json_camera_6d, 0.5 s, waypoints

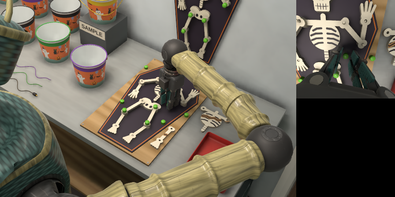R 79 8 1451, -4 71 70, 65 55 -52, 28. Camera 1057, 5 -71 -70
{"arm": {"position": [0.079, 0.008, 1.451], "rotation": [0.762, -0.433, 0.482, 0.646, 0.554, -0.524], "gripper": 0.028}}

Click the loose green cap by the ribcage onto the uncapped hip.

{"arm": {"position": [0.079, 0.014, 1.457], "rotation": [0.762, -0.433, 0.482, 0.647, 0.555, -0.524], "gripper": 0.000}}
